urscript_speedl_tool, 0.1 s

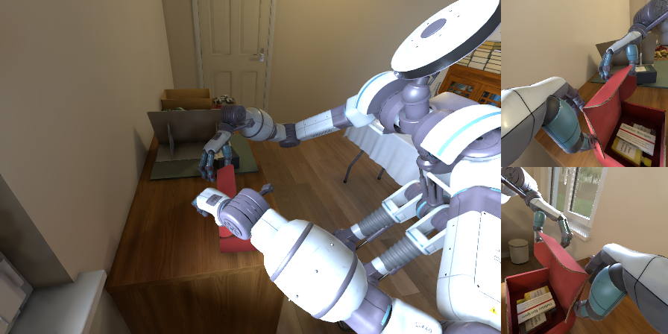R -100 542 737, 9 92 -37, -69 -21 -69, 51, tips 21 22 153, 30 94 155, 5 94 155. L -81 541 526, 0 92 38, 83 22 -52, 52, tips 21 -22 153, 30 -94 154, 5 -94 154. Base. Camera 726, 2 56 83, 100 -4 0

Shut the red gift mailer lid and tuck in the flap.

speedl(in_tool([0.056, 0.035, 0.035, 0.07, 0.06, 0.30]), a=5) # right
rq_move(145) # right
set_thumb([0.000, 0.000, 0.000]) # right
set_index([0.000, 0.000, 0.000]) # right
set_middle([0.000, 0.000, 0.000]) # right
speedl(in_tool([0.055, -0.034, 0.037, -0.09, 0.02, -0.28]), a=5) # left
rq_move(144) # left
set_thumb([0.000, 0.000, 0.000]) # left
set_index([0.000, 0.000, 0.000]) # left
set_middle([0.000, 0.000, 0.000]) # left
set_base([0.000, 0.000, 0.00])
